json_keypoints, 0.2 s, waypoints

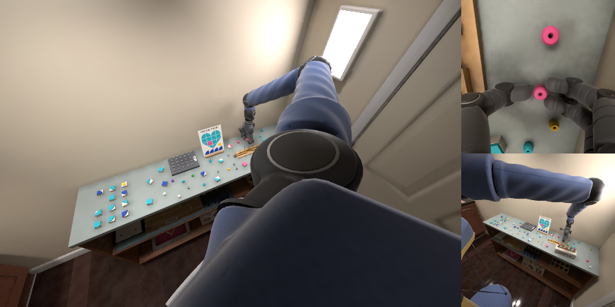R 463 -930 3, -1 0 -100, 84 -54 -1, 17, tips 0 -20 159, 15 19 160, -15 19 160. Base. Head -58 48. Camera 95 -80 878, 35 -57 -75, -85 -52 0
{"arm": {"points": [464.1, -930.2, 123.5, 447.3, -920.1, 3.6, 478.6, -940.3, 3.3], "thumb": [0.0, -20.3, 158.8], "index": [15.2, 19.5, 160.0], "middle": [-15.2, 19.5, 160.0]}, "base": [0.0, 0.0, 0.000], "head": [-1.021, 0.837]}

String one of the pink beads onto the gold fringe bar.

{"arm": {"points": [464.3, -930.2, 123.3, 450.3, -921.9, 3.5, 475.9, -938.5, 3.2], "thumb": [0.0, -17.5, 158.8], "index": [15.2, 14.6, 160.0], "middle": [-15.2, 14.6, 160.0]}}
